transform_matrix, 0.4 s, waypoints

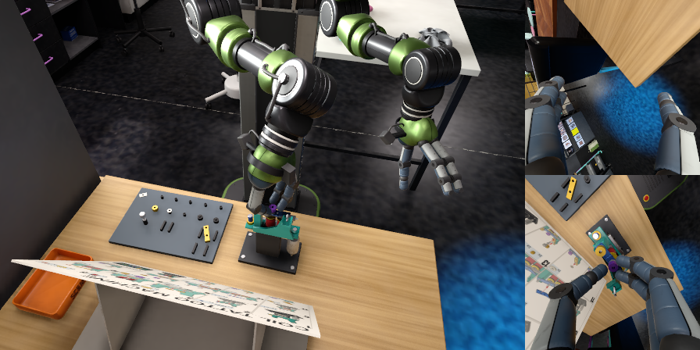R 545 105 1026, -5 3 -100, -83 56 6, 11, tips 0 -16 145, 12 14 147, -12 11 146. L 413 404 1008, 61 33 -72, -63 -34 -69, 126, tips 0 75 145, 12 -74 147, -12 -74 147. Base. Camera 952 165 1533, -68 -13 -72, -20 98 1
right matrix: -0.558 -0.828 -0.048 0.545 -0.830 0.557 0.030 0.105 0.002 0.057 -0.998 1.026; gripper: 0.011; thumb: 0.000 -0.016 0.145; index: 0.012 0.014 0.147; middle: -0.012 0.011 0.146
left matrix: 0.478 -0.632 0.610 0.413 -0.878 -0.343 0.334 0.404 -0.002 -0.695 -0.719 1.008; gripper: 0.126; thumb: 0.000 0.075 0.145; index: 0.012 -0.074 0.147; middle: -0.012 -0.074 0.147
base: 0.000 0.000 0.000

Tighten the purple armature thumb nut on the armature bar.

right matrix: 0.085 -0.995 -0.049 0.546 -0.996 -0.085 -0.003 0.106 -0.001 0.050 -0.999 1.023; gripper: 0.002; thumb: 0.000 -0.015 0.145; index: 0.012 0.005 0.147; middle: -0.012 0.006 0.146
left matrix: 0.476 -0.635 0.608 0.413 -0.879 -0.340 0.333 0.404 -0.005 -0.693 -0.721 1.008
